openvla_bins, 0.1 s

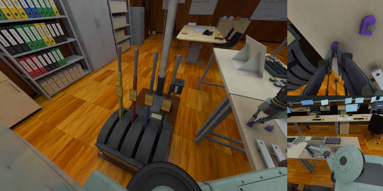R 623 147 541, -1 72 69, 54 58 -61, 9. Base. Camera 514, 0 -73 -68

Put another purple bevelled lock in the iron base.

121 119 123 128 126 126 0 128 128 128
